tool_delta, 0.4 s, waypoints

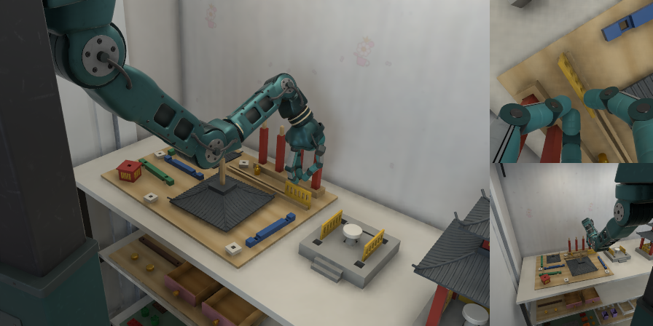R 161 638 1057, 0 100 0, -97 0 23, 11, tips 0 -9 153, 20 12 152, -7 4 153. Base. Camera 732, 1 50 87, 100 -2 0

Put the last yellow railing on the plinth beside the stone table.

R502502530500500500499t500501500i500500500m500500500 B500500500
